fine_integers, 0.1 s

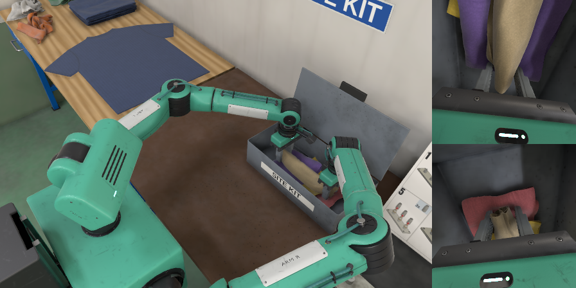R 727 -139 37, 1 0 -100, -100 1 -1, 38. L 729 73 37, 2 0 -100, -100 2 -2, 39. Base. Camera -7 -480 1012, 43 55 -71, 78 -63 -2
72675,-13862,3718,-21957,22286,-126,3806,72860,7287,3750,-21904,22320,-275,3858,0,0,0

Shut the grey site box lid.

72674,-13862,3718,-21953,22281,-140,5106,72839,7300,3843,-21906,22322,-268,5158,-8,0,2
